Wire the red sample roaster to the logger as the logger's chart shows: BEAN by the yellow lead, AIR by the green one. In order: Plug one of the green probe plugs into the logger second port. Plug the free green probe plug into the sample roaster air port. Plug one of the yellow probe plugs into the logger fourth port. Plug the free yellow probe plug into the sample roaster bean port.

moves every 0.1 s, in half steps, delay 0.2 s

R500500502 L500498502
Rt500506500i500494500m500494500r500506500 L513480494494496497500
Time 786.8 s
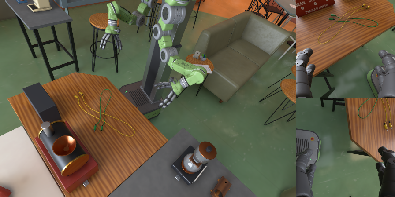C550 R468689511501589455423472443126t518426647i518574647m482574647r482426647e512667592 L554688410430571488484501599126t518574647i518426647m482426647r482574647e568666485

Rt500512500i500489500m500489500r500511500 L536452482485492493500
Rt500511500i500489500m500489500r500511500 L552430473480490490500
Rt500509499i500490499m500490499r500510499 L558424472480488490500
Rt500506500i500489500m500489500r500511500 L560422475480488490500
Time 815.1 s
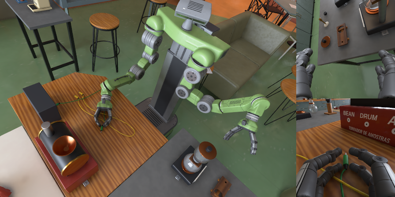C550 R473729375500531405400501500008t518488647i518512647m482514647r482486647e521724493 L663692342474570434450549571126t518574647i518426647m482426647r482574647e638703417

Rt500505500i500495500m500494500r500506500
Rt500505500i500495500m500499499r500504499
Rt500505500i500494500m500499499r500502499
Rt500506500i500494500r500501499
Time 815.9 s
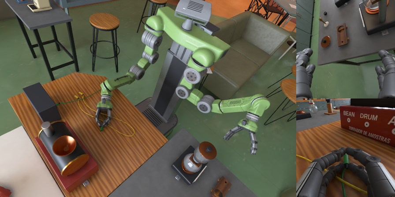C550 R473729375500531405400501500000t518495648i518507648m482512647r482490647e521724493 L664692342474570434450549571126t518574647i518426647m482426647r482574647e638703417

Rt500509495i500486493m500487495r500513494
Rt500510495i500484493m500486494r500514494
Rt500511495i500483492m500485494r500516493
Rt500512494i500482491m500483493r500517492
Rt500513494i500481491m500482492r500518492
Rt500514493i500479490m500481491r500519491
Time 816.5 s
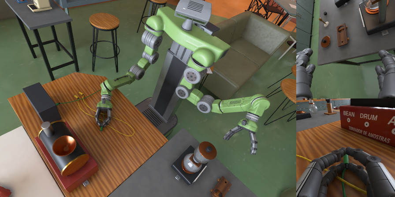C550 R473729375500531405400501500000t518496647i518506648m482510647r482492647e521724493 L664692342474570434450549571126t518574647i518426647m482426647r482574647e638703417

Rt500515493i500478489m500480491r500520490
Rt500515492i500477488m500479490r500522489
Rt500516492i500476487m500477489r500523488
Rt500517491i500475486m500476488r500524487
Rt500518490i500474485m500475487r500525486
Ri500472484m500474486r500526486
Rt500519489i500471483m500473485r500527484
Rt500520488i500470482m500472484r500528483
Rt500521488i500469481m500471484r500529483
Ri500468480m500470483r500530482
Rt500522487i500467479m500469482r500531481
Rt500523486i500466478m500468481r500532480
Ri500465477m500467480r500533479
R499496504t500524485i500464476m500466479r500534478
R499488504t500525484i500463474m500465477r500535476
R500478502500508500500t500526483i500462473m500464476r500536475
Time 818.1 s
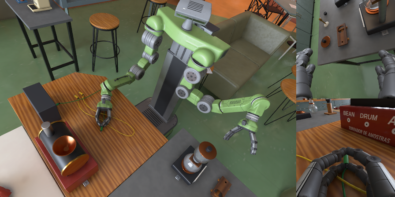C550 R473729375500531405400501500000t518497647i518506648m482510647r482493647e521724493 L664692342474570434450549571126t518574647i518426647m482426647r482574647e638703417

R502472502500518500500i500461472m500463476r500537475
R498468502498526500500t500527482i500460471m500462474r500538473
R492462500498532502500t500528482i500459470m500461474r500539473
R484464499498536502500t500528481i500458469m500460473r500540472
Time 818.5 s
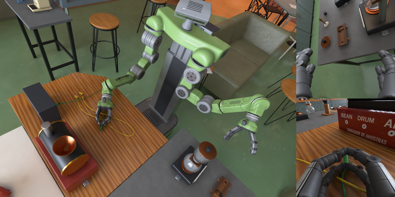C550 R473725375492531405400501508000t518497647i518506648m482510647r482493647e523723495 L663692342474570434450549571126t518574647i518426647m482426647r482574647e638703417

R476466497498536502500t500529480i500458467m500459471r500540470
R468472496498536502500t500530479i500457466m500458470r500541469
R466476498498538502500i500456465m500458469r500542468
R464482497498538502500t500531478i500455464m500457468r500543467
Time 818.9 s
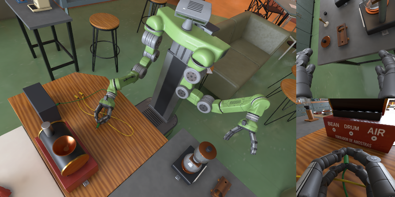C550 R468718374469530410406501533000t518497647i518506648m482510647r482493646e526721494 L663692342474570434450549571126t518574647i518426647m482426647r482574647e638703417

R464486495500538500500t500532477i500455463m500456467r500543466
R465496493500538500500t500532476i500454461m500455465r500544464
R469506492500536502500t500533475i500453460m500455464r500545463
R479518494500530502500i500452459m500454463r500545462
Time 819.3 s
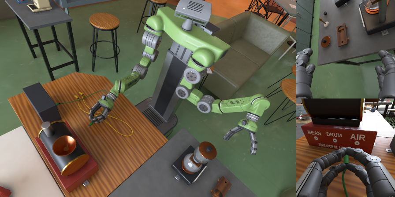C550 R460715373446529421418501557000t518497646i518506647m482510647r482493646e526719488 L663692342474570434450549571126t518574647i518426647m482426647r482574647e638703417

R489522496500524502500t500534475i500452458m500453462r500546461
R496518499500514502500t500534474i500451457m500453461r500547460
Rt500535473i500450455m500452459r500547458
Rt500535472i500450454m500451458r500548457
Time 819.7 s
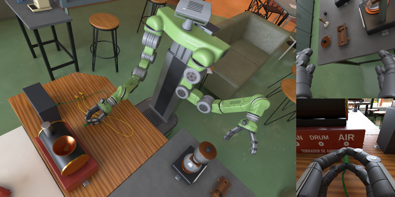C550 R456718372431528433430500572000t518498646i518506647m482510647r482493646e526720484 L663692342474570434450549571126t518574647i518426647m482426647r482574647e638703417

Rt500536471i500449452m500451457r500549456
Ri500449452m500450456r500549455
Rt500537470i500448450m500449455r500550454
Rt500537469i500448449m500449453r500550452
Rt500538468i500447447m500448452r500551451
Rm500448451r500551450
R500498502498502500500
R491498492498502502500
R480496478495502505500
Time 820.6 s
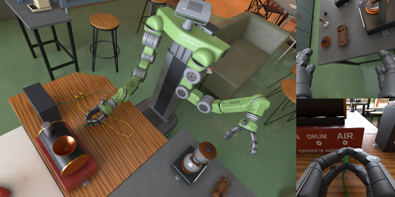C550 R456719372430528434431500572000t518498646i518506647m482510647r482493646e526720483 L663692342474570434450549571126t518574647i518426647m482426647r482574647e638703417

R473498470495504505500
R473496470495504505500
R478496477495502503500
R484496487
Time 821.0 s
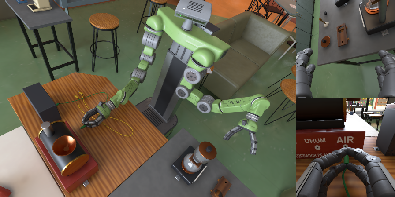C550 R452718367428524435433500574000t518498646i518506647m482510647r482493646e524719478 L663692342474570434450549571126t518574647i518426647m482426647r482574647e638703417

R489496492
R493498495
R493500497
R493500497
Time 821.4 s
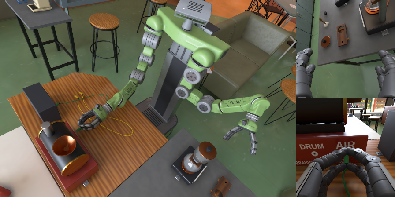C550 R448718364427522435433500575000t518498646i518506647m482510647r482493646e522718475 L663692342474570434450549571126t518574647i518426647m482426647r482574647e638703417

R493498495
R489498494
R487498491
R485498491
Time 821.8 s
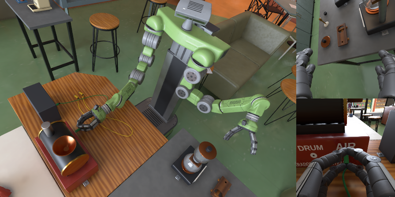C550 R447718362427522435433500574000t518498646i518506647m482510647r482493646e521717473 L664692342474570434450549571126t518574647i518426647m482426647r482574647e638703417

R484498489
R482498486
R484498489
hold
